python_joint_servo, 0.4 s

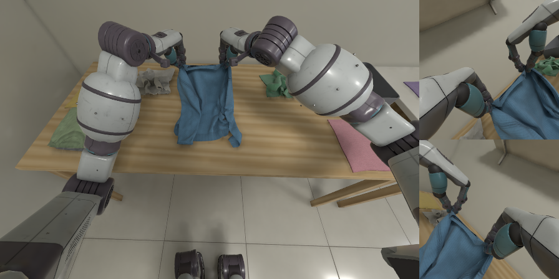R joints 76 45 -48 119 30 -63 42, 780 -108 1036, 40 14 -90, 85 30 43, 0, tips 20 46 154, 27 65 155, 6 63 154. L joints 61 19 -20 114 31 -75 7, 791 60 1032, 37 -20 -91, -80 43 -42, 0, tips 17 -51 153, 26 -66 155, 6 -62 155. Torso joints 444. Base. Head -5 57. Camera 203 -5 1386, 54 -4 -84, -8 -100 0
right.servo_j([1.335, 0.791, -0.833, 2.071, 0.532, -1.091, 0.734])
right.gripper.move(0.000)
right.move_thumb(0.020, 0.046, 0.154)
right.move_index(0.027, 0.065, 0.155)
right.move_middle(0.006, 0.063, 0.154)
left.servo_j([1.060, 0.329, -0.348, 1.995, 0.533, -1.302, 0.122])
left.gripper.move(0.000)
left.move_thumb(0.017, -0.051, 0.153)
left.move_index(0.026, -0.066, 0.155)
left.move_middle(0.006, -0.062, 0.155)
torso.move(0.444)
base.move(0.000, 0.000, 0.000)
head.move(-0.080, 1.000)

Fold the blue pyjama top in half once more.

right.servo_j([1.309, 0.810, -0.823, 2.146, 0.515, -1.133, 0.766])
right.move_thumb(0.025, 0.077, 0.141)
right.move_index(0.029, 0.043, 0.146)
right.move_middle(0.007, 0.055, 0.149)
left.servo_j([1.024, 0.349, -0.339, 2.073, 0.533, -1.336, 0.146])
left.move_thumb(0.025, -0.079, 0.141)
left.move_index(0.029, -0.045, 0.146)
left.move_middle(0.007, -0.051, 0.149)
base.move(0.028, -0.003, 0.000)
head.move(-0.077, 1.000)
